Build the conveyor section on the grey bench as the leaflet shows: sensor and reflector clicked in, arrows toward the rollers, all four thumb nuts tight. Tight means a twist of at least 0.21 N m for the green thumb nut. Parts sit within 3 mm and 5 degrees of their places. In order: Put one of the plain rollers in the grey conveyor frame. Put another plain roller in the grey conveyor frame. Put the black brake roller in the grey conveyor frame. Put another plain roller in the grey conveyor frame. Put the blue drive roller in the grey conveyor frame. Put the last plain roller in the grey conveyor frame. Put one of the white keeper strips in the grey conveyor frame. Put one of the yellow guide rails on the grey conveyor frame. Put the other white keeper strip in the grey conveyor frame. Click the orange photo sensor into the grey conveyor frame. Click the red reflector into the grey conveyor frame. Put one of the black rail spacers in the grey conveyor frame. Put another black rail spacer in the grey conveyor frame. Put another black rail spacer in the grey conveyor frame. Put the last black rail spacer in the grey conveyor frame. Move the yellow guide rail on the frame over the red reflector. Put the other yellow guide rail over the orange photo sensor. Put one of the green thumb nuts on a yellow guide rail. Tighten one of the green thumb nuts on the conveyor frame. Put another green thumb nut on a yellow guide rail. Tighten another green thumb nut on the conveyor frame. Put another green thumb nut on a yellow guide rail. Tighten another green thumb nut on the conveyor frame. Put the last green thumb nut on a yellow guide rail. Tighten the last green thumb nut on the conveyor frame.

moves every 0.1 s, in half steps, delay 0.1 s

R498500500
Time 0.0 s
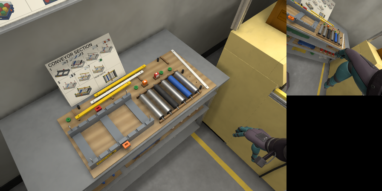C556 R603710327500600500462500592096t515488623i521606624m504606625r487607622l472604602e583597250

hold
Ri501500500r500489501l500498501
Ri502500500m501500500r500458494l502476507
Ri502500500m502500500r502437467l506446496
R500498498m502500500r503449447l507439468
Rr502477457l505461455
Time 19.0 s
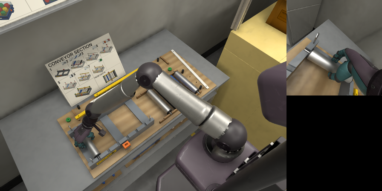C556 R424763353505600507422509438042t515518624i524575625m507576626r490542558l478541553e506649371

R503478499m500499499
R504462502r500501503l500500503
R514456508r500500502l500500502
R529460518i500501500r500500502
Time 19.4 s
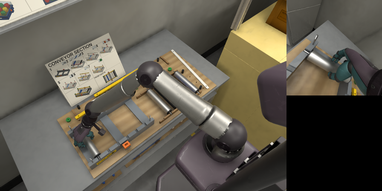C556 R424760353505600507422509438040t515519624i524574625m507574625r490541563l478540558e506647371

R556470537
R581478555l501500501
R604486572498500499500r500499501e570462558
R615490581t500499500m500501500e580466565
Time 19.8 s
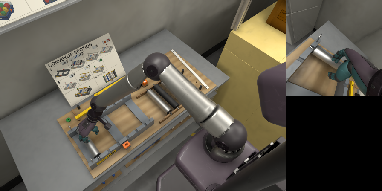C556 R433756359505600507422509438041t515519624i524575625m507574625r490541565l479539559e512641375

R624494585e588472567
R626494586499500497500e593478567
R627496587e597480562
R627498587
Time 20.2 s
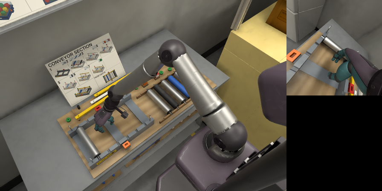C556 R452755373506600507422509438042t515518624i524575625m507575625r490540566l479539559e526636386

R627498587
R626500586
R627500587
R626502586
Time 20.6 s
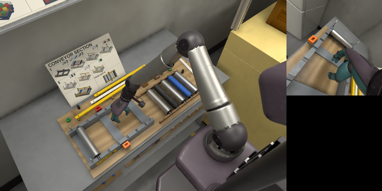C556 R472755387506600507422509438042t515518624i524575625m507575625r490540566l479539559e542633395

R627502587
R627502587i500501500
R627504587
R626506586e586506515
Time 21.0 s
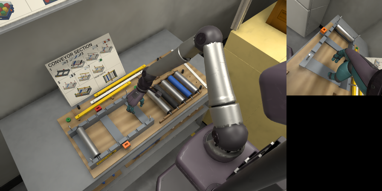C556 R492755401506600507422509438042t515518624i524576625m507575625r490540566l479539559e559633400

R626508586499500497500
R622510584t500499500m500501500
R611512575
R593516562498500499500
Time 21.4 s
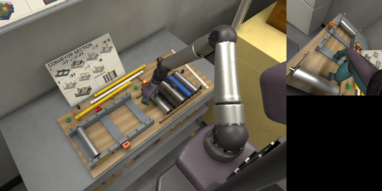C556 R511757415507600506422509438043t515518624i524576625m507576625r490540566l479539559e573634403

R564522543
R536526523
R516520509
hold
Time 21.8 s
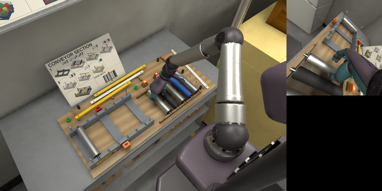C556 R521760422507600505422508438044t515517624i524576625m507576625r490540566l479539559e581638404

R503504499
hold
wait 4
R497498497
hold
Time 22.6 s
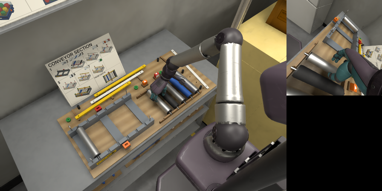C556 R522761422507600505422509438044t515517624i524576625m507576625r490540566l479539559e581639405

hold
hold
R501500498
hold
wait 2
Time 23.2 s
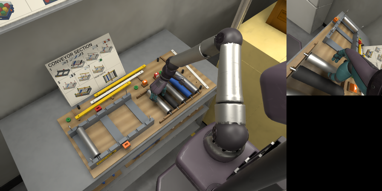C556 R521761422507600505422509438044t515517624i524576625m507576625r490540566l479539559e581639405

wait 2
R501516498
R501532498
R501544498
R501544498
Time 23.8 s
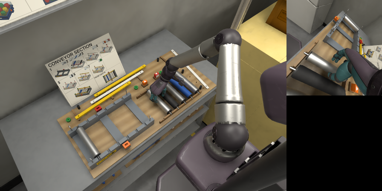C556 R521764422507600505422509438044t515517624i524576625m507576625r490540566l479539559e581641405

R501538498
R501530498
R501520498
hold
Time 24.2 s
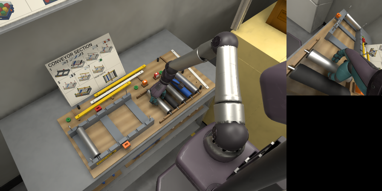C556 R521770422507600505422509438044t515517624i524576625m507576625r490540566l479539559e580646407

hold
Rt500505500i500495500m500495500
hold
Rt500505500i500495500
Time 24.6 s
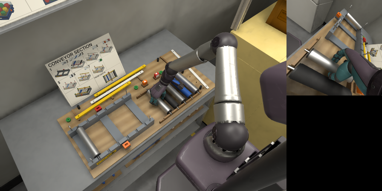C556 R521771422507600505422509438039t515520624i524574626m507574625r490540566l479539559e580647408

Rt500501500i500499500m499500500
Rt501516496i499492498m499493498r500500499l500500499
Rt503533489i498483495m499485494r500500497l500500497
Rt505543482i497477493m500479492
Rr500500497
Rt505542482i498476493m499479492r500500497l501501498
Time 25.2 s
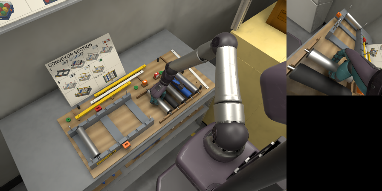C556 R521771422507600505422509438033t515523624i524571625m506571624r490540563l479539557e580647408

Rt504541482i498477493l501501498
Rt504538484i498479494m499481493r500500497l501501498
Rt503534487i497482495m500484494r500501497l500500498
Rt503530490i498484496m500486496l500500498
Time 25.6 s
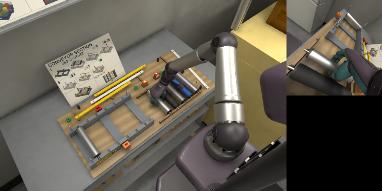C556 R521771422507600505422509438033t515523624i524571625m506571625r490540560l479540555e580647408

R501496498t502526492i498486496m499488496r500501497l500500498
R501480498t502524493i498487497l500501498
R499460497t501522494m499489497r500501498
R497434497i499488497l500501499
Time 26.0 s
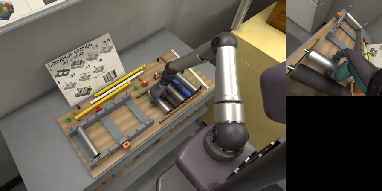C556 R521771422507600505422509438033t515523624i524571625m506571625r490541557l479541552e580647408

R494414493t502524493i499487497r500502499
R484394486t502526492i499486497m500488496
R469382477t502528491i498485496m500487495
R448384461t503530491i498484496m500486495
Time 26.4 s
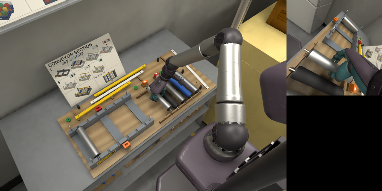C556 R520759421507600506422509438033t515523624i524571626m506571625r490543556l478542551e581637404

R427394447e457422454
R407416433
R397436427t503528491i499485496
R389458421
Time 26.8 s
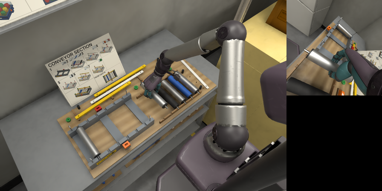C556 R510742414507600506422509438033t515523624i523571626m506571625r490543556l478542551e576624397

R386474417t502526492i499486497m499488496
R383488415
R382496417t502525493i498487497
R382504417t502524493m500489496
